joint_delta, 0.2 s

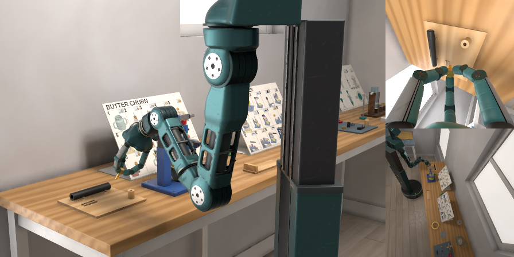R joints 53 5 132 3 -75 -156, 377 -308 116, 48 -13 -87, -32 89 -31, 12, tips 0 -13 153, 13 8 153, -12 7 152. Torso joints 688. Base. Camera 215 1206 567, -4 -98 -21, -100 4 0

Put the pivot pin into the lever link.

R555445537545610550488t500517492i480488488m518490489 B500500500
